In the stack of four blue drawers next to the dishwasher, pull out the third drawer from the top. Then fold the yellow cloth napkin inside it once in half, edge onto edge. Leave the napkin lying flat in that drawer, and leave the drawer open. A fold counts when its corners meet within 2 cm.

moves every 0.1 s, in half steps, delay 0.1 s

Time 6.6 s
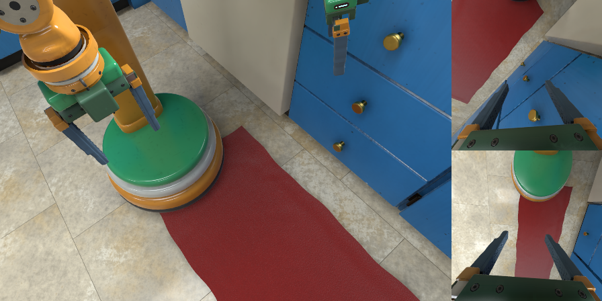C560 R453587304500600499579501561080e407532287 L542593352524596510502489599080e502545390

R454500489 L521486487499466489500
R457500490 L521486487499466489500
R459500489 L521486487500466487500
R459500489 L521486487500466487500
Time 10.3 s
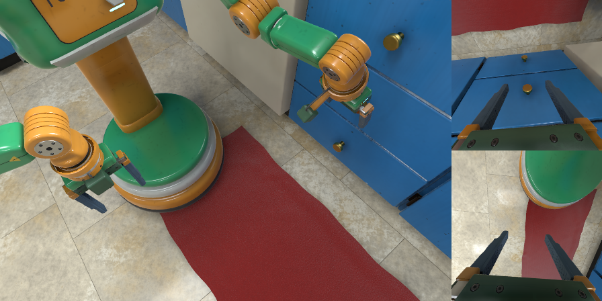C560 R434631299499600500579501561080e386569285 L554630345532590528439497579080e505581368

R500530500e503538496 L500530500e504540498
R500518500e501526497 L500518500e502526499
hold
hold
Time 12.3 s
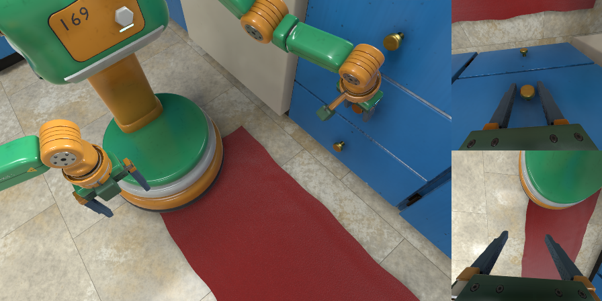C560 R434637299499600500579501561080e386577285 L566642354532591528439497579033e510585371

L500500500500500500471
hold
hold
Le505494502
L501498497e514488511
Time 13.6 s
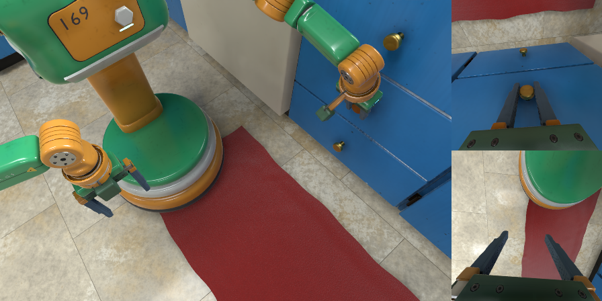C560 R434637299499600500579501561080e386577285 L566642354532590529439497579029e517578377

L462498465493502499500
R498500501 L440498447490502498500
L425498435488502499500
L425498435487502497500
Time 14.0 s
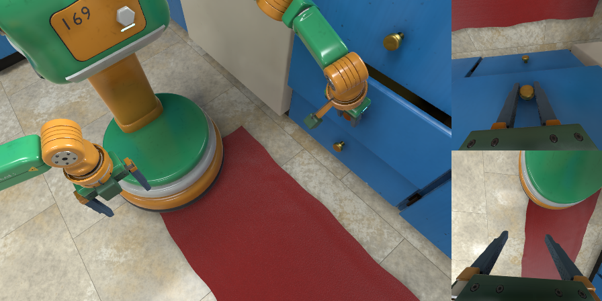C560 R434637299499600500579501561080e386577285 L558642348533591526439500579030e517578378

L425498435486502498500
L426500437486502498500
L425500435487504500500
L425500435488504499500
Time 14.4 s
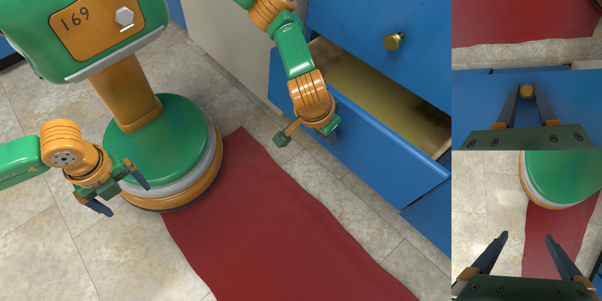C560 R434637299499600500579501561080e386577285 L542642335534592519439507579030e514582375

L423500436488502499500
L423502436486502498500e473512464
L424502437486502498500
L423502436487504500500
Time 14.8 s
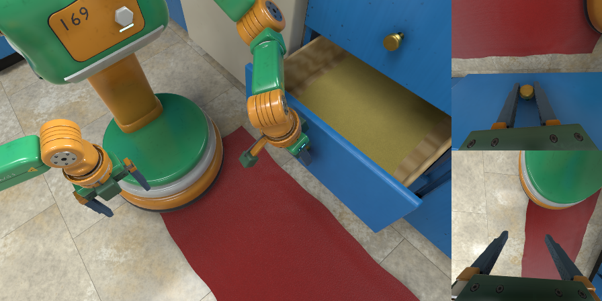C560 R434637299499600500579501561080e386577285 L527642323536593512439513578030e508585367

L421502437487504500500
L423502436487502500500
L423502436488502499500
L421500437487502497500
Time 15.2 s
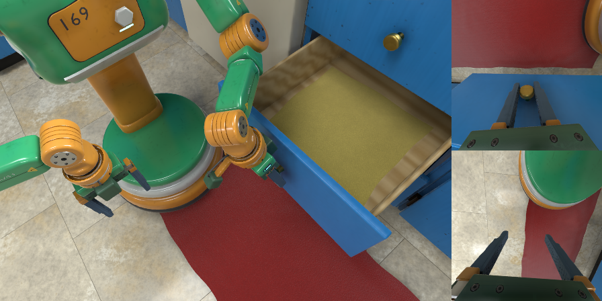C560 R434637299499600500579501561080e386577285 L512642311536593506440519578030e500587359

L422500438486502498500
L423500440486502498500
L428500445487502500500e450484462
L438500453488502499500e457482468
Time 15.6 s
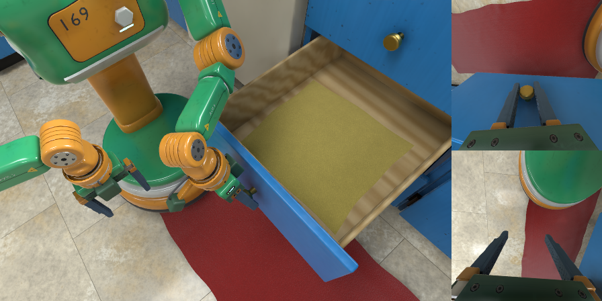C560 R434637299499600500579501561080e386577285 L497642299538593499441525577030e489586349

L453500465
L472500480496502500500
L487500493496502500500
hold
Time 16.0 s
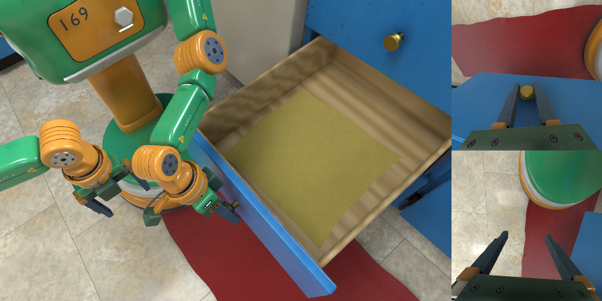C560 R434637299499600500579501561080e386577285 L489642292538592495441528576030e481582344

hold
L501500502500500500500
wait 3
L499500503500500500525
L498500501
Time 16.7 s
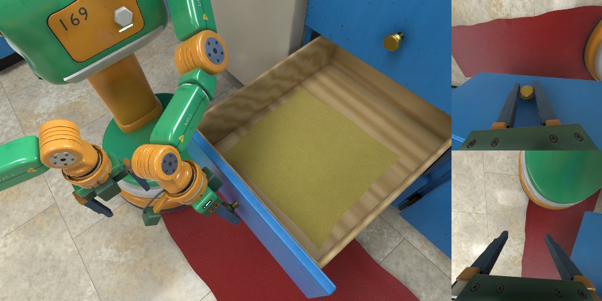C560 R434637299499600500579501561080e386577285 L489642292538592495441528576030e481583344

L498498501
L498498501
L498494501498500501512
L496472491494502505500
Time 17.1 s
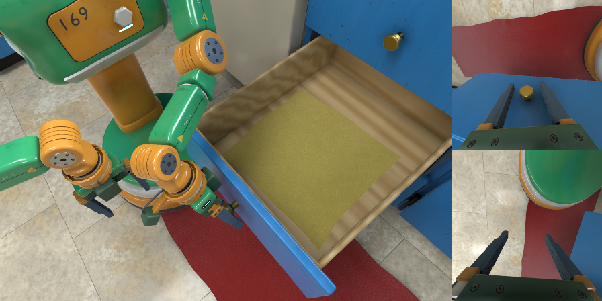C560 R434637299499600500579501561080e386577285 L489642292538592495441528576055e481583344

L492442479489502514500
L495416471486502521500
L502402468486502525500
L515398468487502524500
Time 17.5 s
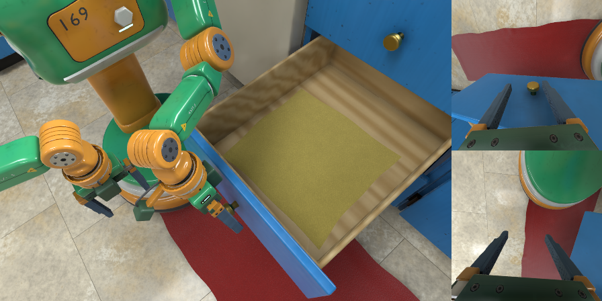C560 R434637299499600500579501561080e386577285 L488631289529595488440528575067e485581344

L529400472489504523500
L549412487489508523500
L571430503491508522500
L584462525494508519500e565480528
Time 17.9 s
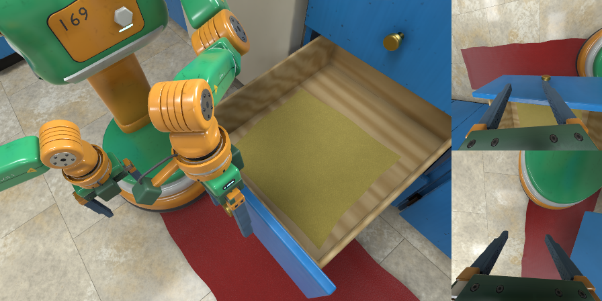C560 R434637299500600500579500561080e386577285 L494611283512597480437523575067e492572342

L588492546497508517500
L584520561498506514500
L577540569502504513514
L567554572504502509500
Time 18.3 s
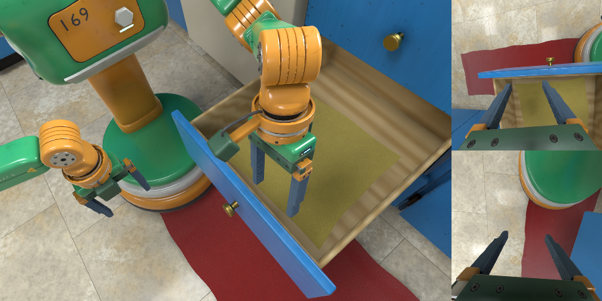C560 R434637299500600500579500561080e386577285 L511608291497597477439517577067e505571350

L559564573508498507500
L550570578513498503500
L544574579513496498500
L540576580513496496500
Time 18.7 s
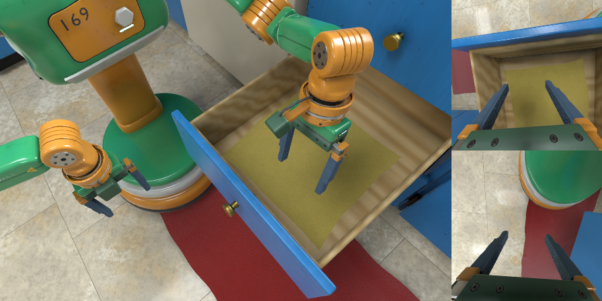C560 R434637299500600500579501561080e386577285 L524621306491598481438509578080e511578361

L538576580515496495500
L535576579517496494500
L534576577518494491500
L529566566516494492500
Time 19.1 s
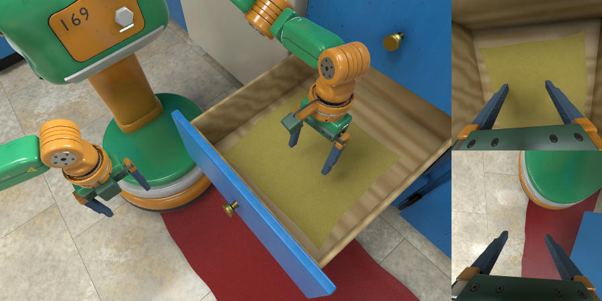C560 R434637299499600500579501561080e386577285 L532637322495599491436504577080e512584372

L522552554514496493500
L511528530
L504510512503500496500
hold
